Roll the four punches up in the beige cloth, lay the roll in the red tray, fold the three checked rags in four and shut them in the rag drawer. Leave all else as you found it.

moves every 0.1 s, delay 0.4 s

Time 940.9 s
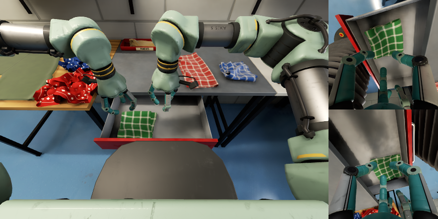C552 R499590330494600495430492429034t500475647i522512647m478513646e573531323 L459592326507600503470499596047t500532646i527484646m473484647e390522303 E500552

R529492516503482498500t500499500i501501500m499501500 L519493501505492501500i501499500
R529493517502482498500 L520494501505492501500
R529495517502483499500 L520495501505492501500t500501500i501499500m499499500
R529496517501483499500 L520496502504492500500i501500500
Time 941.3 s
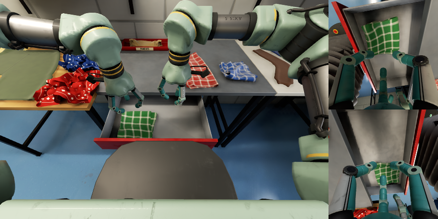C552 R509587336497600498446497416035t500474647i522513647m478513646e579527320 L465589327503600509462493592050t500533646i528483646m471484646e397519307 E500552

R529497517501483499500t500499500i501500500 L521497502504492500500t500502500i502499500m498499500e523494509
R529498518501483499500 L521498502504492499500
R528498518501483500500 L522499502505491499500t500502500i502499500m498499500
R529499519500483500500 L522499502505491499500
